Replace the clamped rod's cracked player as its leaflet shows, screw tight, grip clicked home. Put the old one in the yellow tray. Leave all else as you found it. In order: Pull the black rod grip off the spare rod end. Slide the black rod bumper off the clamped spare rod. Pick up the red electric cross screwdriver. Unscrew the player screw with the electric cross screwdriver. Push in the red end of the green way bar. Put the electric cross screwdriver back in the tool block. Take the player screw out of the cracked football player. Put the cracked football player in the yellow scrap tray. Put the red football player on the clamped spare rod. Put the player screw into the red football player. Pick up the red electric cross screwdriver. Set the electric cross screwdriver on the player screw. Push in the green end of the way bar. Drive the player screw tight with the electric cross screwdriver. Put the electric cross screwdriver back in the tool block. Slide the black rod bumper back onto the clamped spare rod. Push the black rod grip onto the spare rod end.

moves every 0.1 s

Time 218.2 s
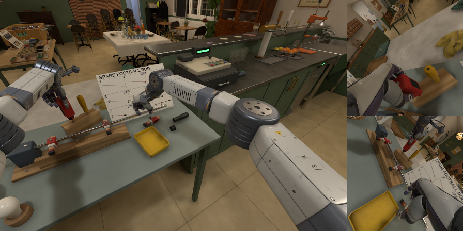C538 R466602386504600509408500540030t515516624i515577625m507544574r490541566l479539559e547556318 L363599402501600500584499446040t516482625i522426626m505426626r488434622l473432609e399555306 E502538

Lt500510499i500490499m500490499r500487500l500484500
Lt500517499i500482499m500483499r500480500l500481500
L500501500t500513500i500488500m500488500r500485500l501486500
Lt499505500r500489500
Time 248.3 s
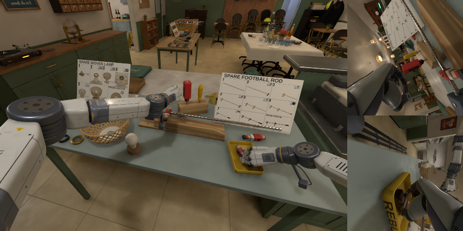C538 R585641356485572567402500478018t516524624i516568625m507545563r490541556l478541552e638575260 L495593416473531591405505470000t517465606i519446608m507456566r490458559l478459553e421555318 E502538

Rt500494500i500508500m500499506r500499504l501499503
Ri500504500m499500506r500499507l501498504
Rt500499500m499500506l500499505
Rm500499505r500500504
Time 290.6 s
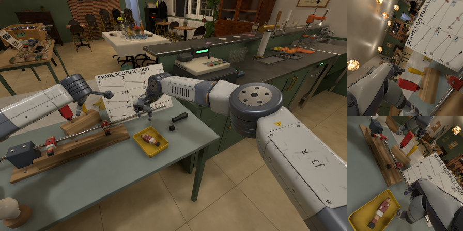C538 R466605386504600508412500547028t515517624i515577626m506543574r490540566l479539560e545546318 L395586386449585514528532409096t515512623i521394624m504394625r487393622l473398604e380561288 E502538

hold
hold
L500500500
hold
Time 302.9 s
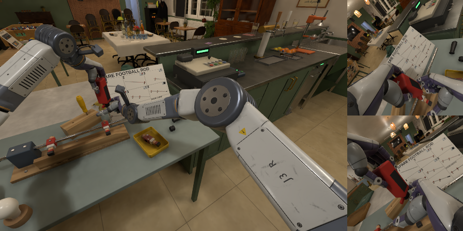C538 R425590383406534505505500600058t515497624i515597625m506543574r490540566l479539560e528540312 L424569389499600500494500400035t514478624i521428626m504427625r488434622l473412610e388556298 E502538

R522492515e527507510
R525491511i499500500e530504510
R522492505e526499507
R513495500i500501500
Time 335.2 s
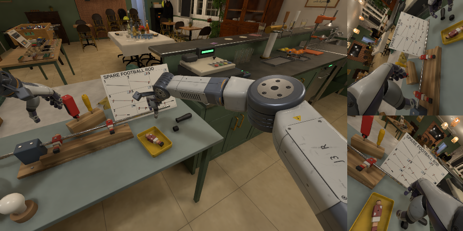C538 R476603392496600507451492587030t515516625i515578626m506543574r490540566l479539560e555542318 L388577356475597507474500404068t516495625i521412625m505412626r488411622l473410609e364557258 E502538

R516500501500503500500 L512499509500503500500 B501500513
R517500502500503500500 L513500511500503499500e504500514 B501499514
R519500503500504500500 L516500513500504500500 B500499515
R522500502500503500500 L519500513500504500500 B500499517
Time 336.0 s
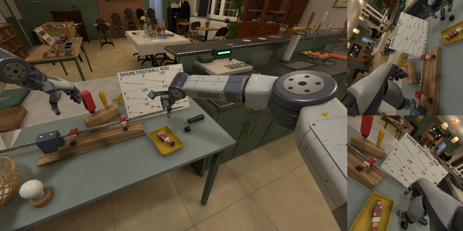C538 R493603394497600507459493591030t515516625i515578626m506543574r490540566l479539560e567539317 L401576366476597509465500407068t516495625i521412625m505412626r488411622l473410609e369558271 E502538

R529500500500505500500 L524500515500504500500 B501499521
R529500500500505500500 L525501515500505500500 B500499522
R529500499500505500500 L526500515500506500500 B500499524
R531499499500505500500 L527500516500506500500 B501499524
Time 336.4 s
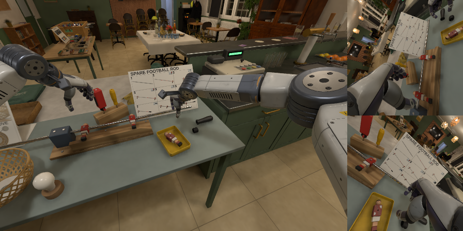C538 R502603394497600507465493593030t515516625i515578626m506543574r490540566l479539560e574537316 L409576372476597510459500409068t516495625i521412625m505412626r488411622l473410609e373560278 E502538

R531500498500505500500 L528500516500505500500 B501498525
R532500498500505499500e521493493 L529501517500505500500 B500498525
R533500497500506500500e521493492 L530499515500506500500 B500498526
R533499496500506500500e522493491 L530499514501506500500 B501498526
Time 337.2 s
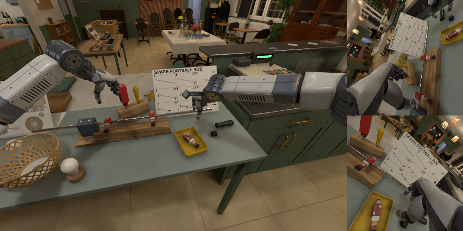C538 R529603391499600507480493598030t515516625i515578626m506543574r490540566l479539560e592533309 L433577384478597514445500416068t516495625i521412625m505412626r488411622l473410609e386560296 E502538

R533500492500506499500e522497488 L532499512500506500500 B500499527
R532499492500505500500e522496487 L532499512500506500500 B501498527
R532501493500505500500 L532500511500506500500 B501498526
R532500493500506500500 L533501511500505500500 B500498525
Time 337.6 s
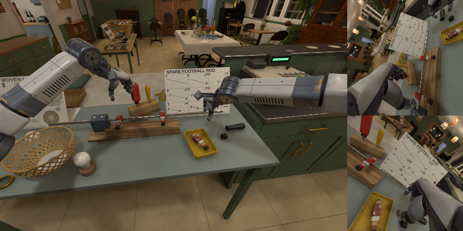C538 R541603389499600507487493599030t515516625i515578626m506543574r490540566l479539560e601532304 L446576389479597516439500421068t516495625i521412625m505412626r488411622l473410609e394560303 E502538

R532501492500506500500 L532500510500505500500e519496514 B500498525
R530499490500506500500 L531499508501505500500 B500498525
R530500490500505500500 L530499508501506500500 B500499525
R529500490500505500500 L530501508500506500500 B500499523
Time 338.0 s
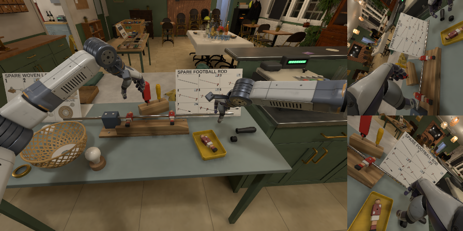C538 R553602386500600508494492600030t515516625i515578626m506543574r490540566l479539560e609532299 L457576393480596518433500425068t516495625i521412625m505412626r488411622l473410609e401559309 E502538

R527500491500505500500e516498486 L529500508500505499500 B500499522
R526500491500505500500e515497486 L529500507500505500500 B500498522
R525500490500505500500 L528500505500505500500 B501498521
R524500490499504500500 L525500504500504500500 B500499520
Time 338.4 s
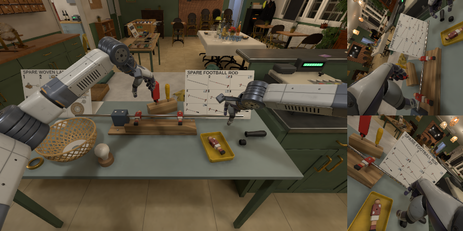C538 R562603383500600508500492600030t515516625i515578626m506543574r490540566l479539560e615532295 L467576395482597518429500429068t516495625i521412625m505412626r488411622l473410609e408558312 E502538

R523501491499504500500 L525501504500504500500 B500499519
R521500491500504500500 L523500503500504500500 B500499519
R519500491500504500500 L522500503500504500500 B500499517
R519500492500504500500 L520500503500503500500 B500499516
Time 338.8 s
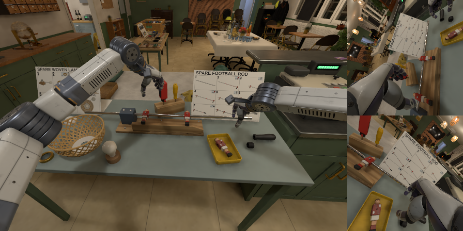C538 R570603379501600507505493600030t515516625i515578626m506543574r490540566l479539560e620533290 L476577397483597519426500433068t516495625i521412625m505412626r488411622l473410609e415558315 E502538

R517500492500503500500 L519499502500503500500 B500499514
R515500493500503500500e507497490 L517500503500503500500 B500499513
R514500493e506498491 L516500502 B500500511
R511500494500502500500 L514500502500502500500 B500500510
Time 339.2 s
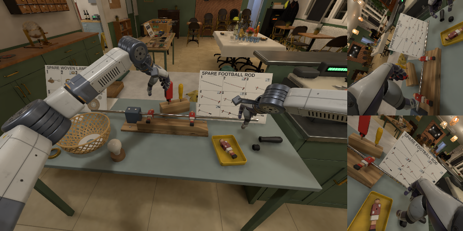C538 R576602377501600507509493599030t515516625i515578626m506543574r490540566l479539560e623532286 L483576398483597520423500436068t516495625i521412625m505412626r488411622l473410609e420557317 E502538

R510501494 L511500501500502500500 B500500509
R509500495500502500500 L510500500 B500499508
R508500496 L508500500500502500500 B500499507
R505500497500501500500 L507500500 B500499505
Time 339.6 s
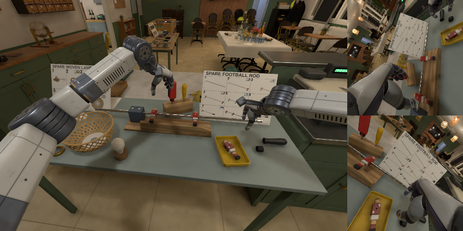C538 R580602375501600507511493599030t515516625i515578626m506543574r490540566l479539560e626533283 L487576398484597520421500438068t516495625i521412625m505412626r488411622l473410609e423557318 E502538

R503500498
L502500500 B500500501
L501500500
hold
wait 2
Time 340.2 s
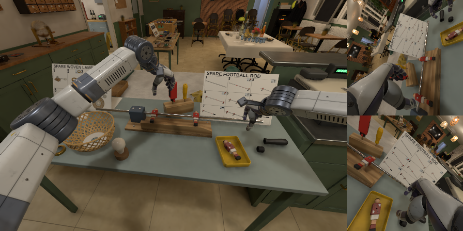C538 R580602374501600507512493599030t515516625i515578626m506543574r490540566l479539560e626533282 L488576398484597520421500438068t516495625i521412625m505412626r488411622l473410609e424557318 E502538

R505503499t500501500i500499500
R511508498e507511494
R522516497e513519488
R530522496500499500500e515522485
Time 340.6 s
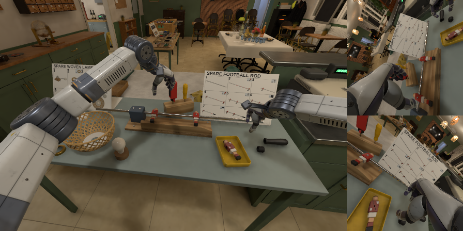C538 R586606373501600507512493599029t515516625i515577626m506543574r490540566l479539560e629536280 L488576398484597520421500438068t516495625i521412625m505412626r488411622l473410609e424557318 E502538

R539528494e516526482
R543534493500499500500
R542538493500499500500
R535539495
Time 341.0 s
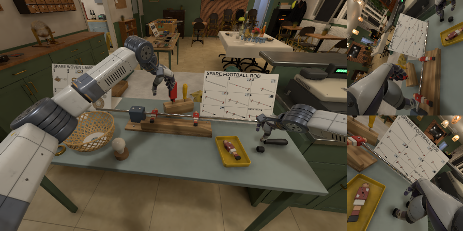C538 R601619371501600507510493599029t515516625i515577626m506543574r490540566l479539560e634545274 L488576398484597520421500438068t516495625i521412625m505412626r488411622l473410609e424557318 E502538

R527539496
R519535497
R512526498
R507517499
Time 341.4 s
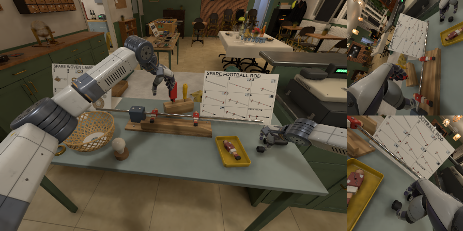C538 R608631370501600507510493599029t515516625i515577626m506543574r490540566l479539560e635551273 L488576398484597520421500438068t516495625i521412625m505412626r488411622l473410609e424557318 E502538

R503508500
hold
hold
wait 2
R500505500500499500500
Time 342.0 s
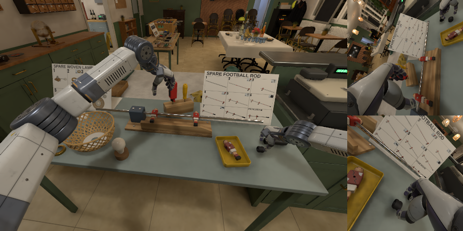C538 R609633370501600507510493599029t515516625i515577626m506543574r490540566l479539560e635551273 L488576398484597520421500438068t516495625i521412625m505412626r488411622l473410609e424557318 E502538

R500510499
R500518499
R500520500e496505507
R500519500
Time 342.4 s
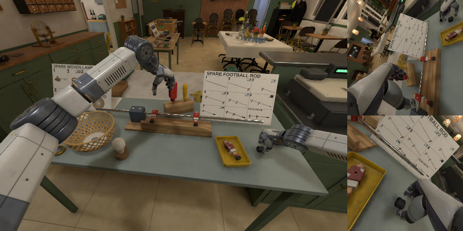C538 R608638370501600507509493599029t515516625i515577626m506543574r490540566l479539560e634553275 L488576398484597520421500438068t516495625i521412625m505412626r488411622l473410609e424557318 E502538

R500513500
hold
R500502500
hold
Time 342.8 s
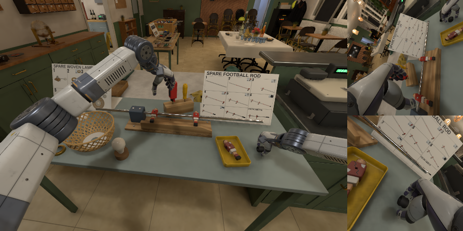C538 R608641370501600507509493599029t515516625i515577626m506543574r490540566l479539560e634554276 L488576398484597520421500438068t516495625i521412625m505412626r488411622l473410609e424557318 E502538

Rt500505500i500494500
hold
Rt500505500i500494500
Rt500505500i500494500
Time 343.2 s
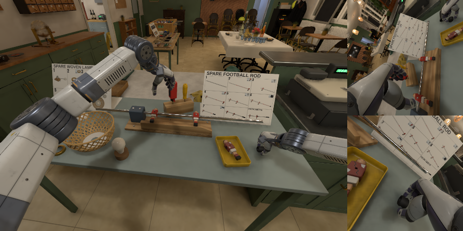C538 R608641370501600507509493599021t516521625i515570626m507543574r490540566l479539560e634554276 L488576398484597520421500438068t516495625i521412625m505412626r488411622l473410609e424557318 E502538

Rt500505500i500494500
Rt499505500i500494500
Rt499505500i500494500
Rt500503499i500495499
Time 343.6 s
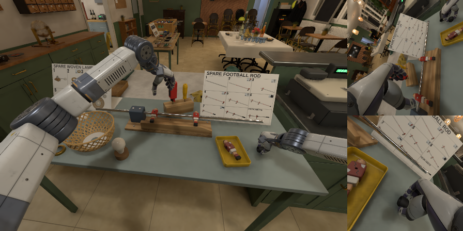C538 R608641370501600507509493599015t515525625i515566626m507543574r490540566l479539560e634554276 L488576398484597520421500438068t516495625i521412625m505412626r488411622l473410609e424557318 E502538

Rt501509498i501491497m500500498r500501498l500500498
Rt501514496i502486495m500500497r500500497l500500497
Rt501516496i502486496m500500497l501500497
Rt501517496i502486496m500500497r500500497l501501497
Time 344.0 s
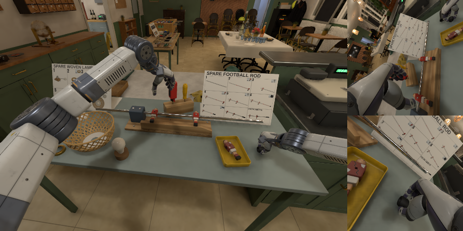C538 R608641370501600507509493599013t515526625i515565625m507544571r490540563l479539557e634554276 L488576398484597520421500438068t516495625i521412625m505412626r488411622l473410609e424557318 E502538

Rt501516496m500500497r500500497
Ri502485496m500500497l500500498
Rm500500497r500500497l500500498
hold
R500498500m500500497r500501497l500501498
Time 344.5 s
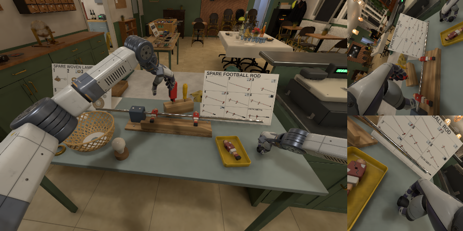C538 R608641370501600507509493599013t515526625i515565626m507544567r490540559l479540554e634554276 L488576398484597520421500438068t516495625i521412625m505412626r488411622l473410609e424557318 E502538

R501495500
R505489501501500500500m500500497r500501498l500501498
R512484501504500500500
R521479504507500499500
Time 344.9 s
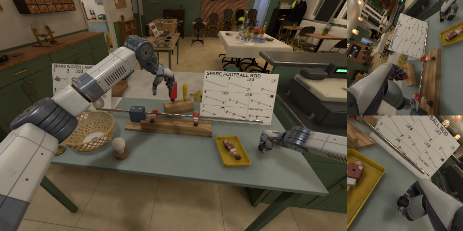C538 R610638371501600509509491599013t515526625i515565626m507544564r490541557l478541551e635553274 L488576398484597520421500438068t516495625i521412625m505412626r488411622l473410609e424557318 E502538

R531477506510500499500m500501499r500501499l500501499
R534478511511501499500
R533483516511501499500
R525488525510500499500r499502499
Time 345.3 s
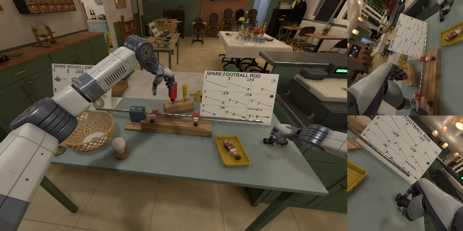C538 R622630375502597522510478597014t515526625i515565626m507545563r490542556l478542551e637553268 L488576398484597520421500438068t516495625i521412625m505412626r488411622l473410609e424557319 E502538

R517493532507500499500e492501519
R509496537505500500500e487499529
R506497538503501500500e483498534
R505498538503500499500e480498535 Le500501500
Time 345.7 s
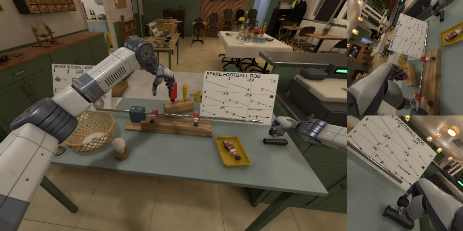C538 R627628388502596529509471595014t515526625i515565626m507545563r489543556l478542550e633554277 L488577398484597520421500438068t516495625i521412625m505412626r488411622l473410609e424557318 E502538

R504497538503500499500e479501534
R504498534503500499500
R502498529503501500500e481504525
R501498521e486503518
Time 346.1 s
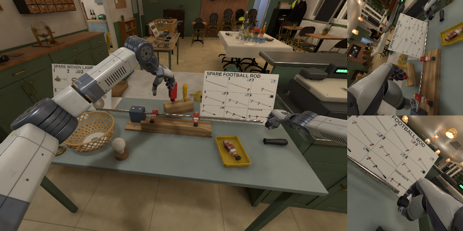C538 R628627400503595532509468594014t515526625i515565626m507545563r489543556l478542550e624554289 L488576398484597520421499438068t516495625i521412625m505412626r488411622l473410609e424557318 E502538

R499499513e491504510
R499499506e495503504
Re498502501
hold
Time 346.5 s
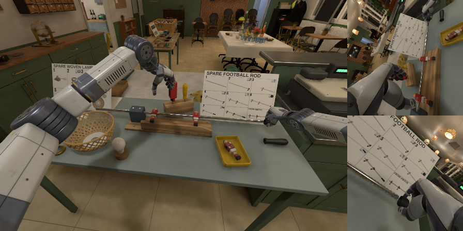C538 R627626405503594533510466594014t515526625i515565626m507545563r489543556l478542550e622554292 L488576398484597520421500438068t516495625i521412625m505412626r488411622l473410609e424557318 E502538

hold
hold
R500500501
hold
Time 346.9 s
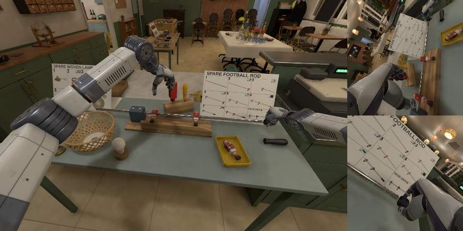C538 R627627405503594534510466594014t515526625i515565626m507545563r489543556l478542550e622555292 L488576398484597520421500438068t516495625i521412625m505412626r488411622l473410609e424557318 E502538

hold
hold
R499499500
R497499501501500500500
R494500502e503509496 Le500499500
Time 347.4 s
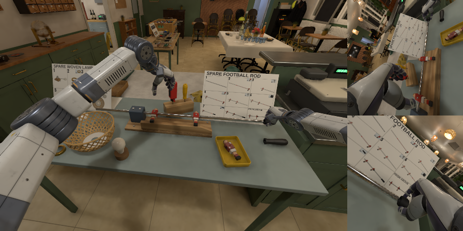C538 R627626406503594534510466593014t515526625i515565626m507545563r489543556l478542550e622555292 L488576398484597520421500438068t516495625i521412625m505412626r488411622l473410609e424557318 E502538

R491501502
R488500502
R482499502
R471500503
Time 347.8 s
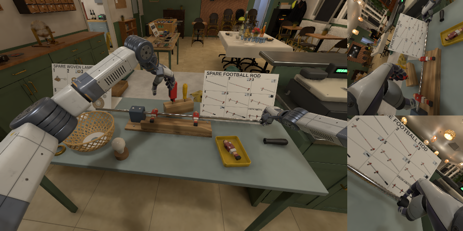C538 R621626406503594534510465593014t515526625i515565626m507545563r489543556l478542550e622558291 L488576398484597520421500438068t516495625i521412625m505412626r488411622l473410609e424557318 E502538

R460501505
R449500507
R442500508
R439500507e486508513
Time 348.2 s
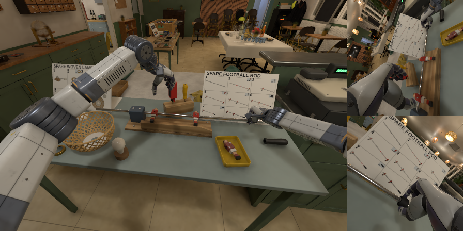C538 R602626408503594534510465593014t515526625i515565626m507545563r489543556l478542550e620563293 L488576398484597520421500438068t516495625i521412625m505412626r488411622l473410609e424557318 E502538

R438500508e481506519
R439500508e479505519
R438501508e475506521
R438500508e473506521
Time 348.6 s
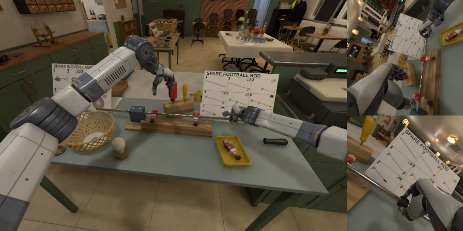C538 R581626411503594535510465593014t515526625i515565626m507545563r489543556l478542550e613565300 L488576398484597520421499438068t516495625i521412625m505412626r488411622l473410609e424557318 E502538

R438500508e469505523
R438501507e468506521
R439500508e464505522
R443501507e465505518
